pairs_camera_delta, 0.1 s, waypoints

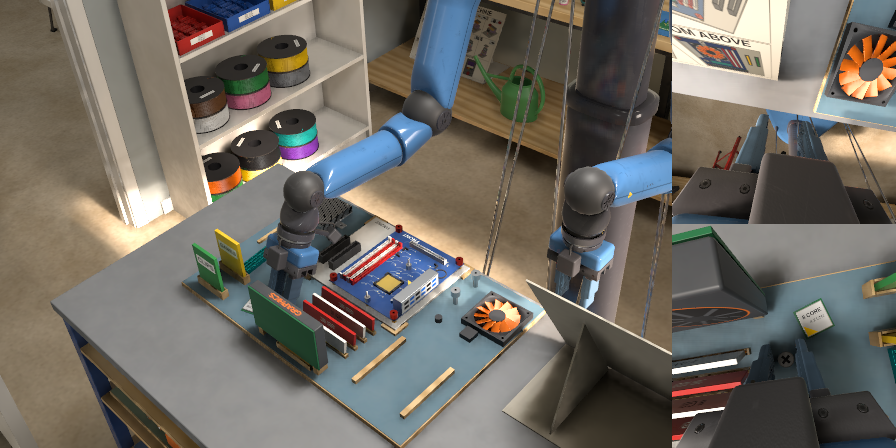R -103 144 1528, -21 91 37, -70 -40 59, 29. L 413 120 1396, 9 77 63, -71 -40 58, 38. Base. Camera 1088, -9 -77 -63

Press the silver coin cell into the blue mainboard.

R: position x=-1 y=-6 z=-5 rotation rx=+0.4 ry=-0.2 rz=+0.2 | L: position x=-1 y=+0 z=+0 rotation rx=+0.1 ry=+0.7 rz=+0.1 | base forward=+0 left=+0 turn_left=+0.0
